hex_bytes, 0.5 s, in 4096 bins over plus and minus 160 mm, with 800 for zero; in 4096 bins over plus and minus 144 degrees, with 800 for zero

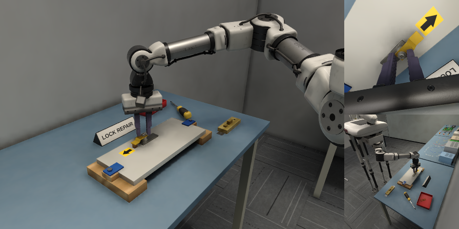R -87 374 664, -1 100 0, -95 -1 -31, 20. Base. Camera 459, 0 43 90, 100 -1 0

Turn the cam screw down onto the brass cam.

8018038028028034AFD08800800800
